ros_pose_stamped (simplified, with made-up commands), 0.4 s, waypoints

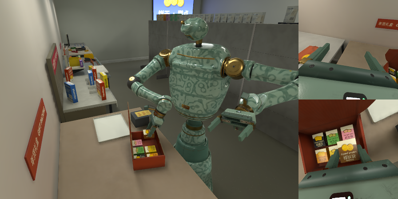R 428 -75 105, 37 -29 -88, -62 -78 -1, 54. L 514 381 355, 97 -12 -22, -16 -96 -21, 110. Base. Camera 1104 552 742, -67 -62 -42, -67 74 -1
right_pose: {position: {x: 0.4284, y: -0.0754, z: 0.1051}, orientation: {x: 0.916, y: -0.321, z: 0.230, w: 0.076}}
right_gripper: {position: 0.0542}
left_pose: {position: {x: 0.5142, y: 0.3811, z: 0.3553}, orientation: {x: -0.770, y: 0.130, z: -0.624, w: 0.028}}
left_gripper: {position: 0.1100}
base: {forward: 0.0000, left: 0.0000, turn_left: 0.000}

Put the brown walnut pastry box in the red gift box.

right_pose: {position: {x: 0.4264, y: -0.0769, z: 0.0534}, orientation: {x: 0.916, y: -0.321, z: 0.230, w: 0.076}}
right_gripper: {position: 0.0531}
left_pose: {position: {x: 0.5142, y: 0.3811, z: 0.3554}, orientation: {x: -0.770, y: 0.130, z: -0.624, w: 0.028}}
base: {forward: 0.0000, left: 0.0001, turn_left: 0.000}
